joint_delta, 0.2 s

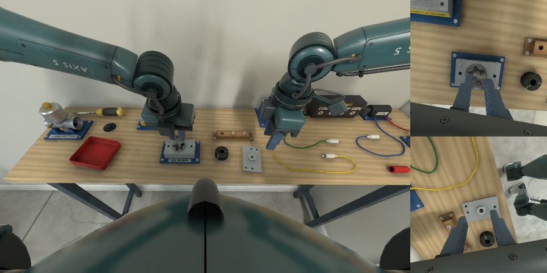R joints 126 42 -125 122 -72 69 -14, 374 -170 1009, 0 0 -100, -99 14 0, 38. L joints 115 29 -115 120 -89 66 -99, 400 79 990, 20 -3 -98, -13 -99 0, 21. Torso joints 412. Base. Head 0 50. Camera 106 0 1336, 64 0 -77, 0 -100 0

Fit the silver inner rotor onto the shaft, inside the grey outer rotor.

L498499499498499499500479 B500500500
